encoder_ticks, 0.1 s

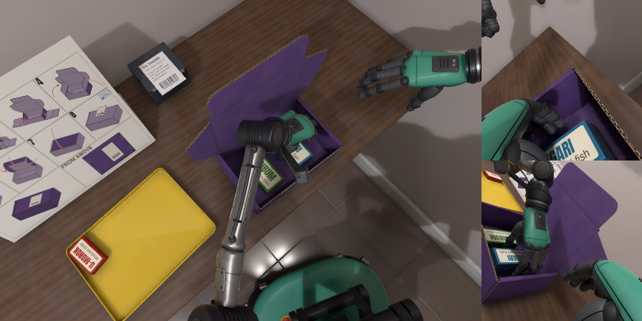R joints 35 23 1 93 66 -87 -48, 559 -206 922, 14 23 -96, 49 83 27, 96, tips 15 -13 123, 21 106 124, 4 107 126, -12 107 122, -28 102 104. L joints 52 11 -43 68 61 -70 -42, 564 -13 804, 0 0 -100, -28 96 0, 79, tips 15 1 125, 21 -93 126, 4 -94 126, -13 -94 121, -27 -94 107. Torso joints 246. Base. Camera 375 174 1449, 30 -7 -95, -34 -94 -3
2444,2310,2054,3101,2799,1054,1504,96,15,-13,123,21,106,124,4,107,126,-12,107,122,-28,102,104,2645,2178,1557,2827,2740,1251,1567,79,15,1,125,21,-93,126,4,-94,126,-13,-94,121,-27,-94,107,246,0,0,2048

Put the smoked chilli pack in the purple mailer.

2444,2310,2055,3101,2799,1054,1504,96,15,-12,123,21,107,124,4,107,125,-12,107,122,-28,104,102,2646,2181,1559,2836,2740,1245,1573,80,15,1,125,21,-93,126,4,-93,126,-13,-93,122,-27,-96,107,246,0,0,2048
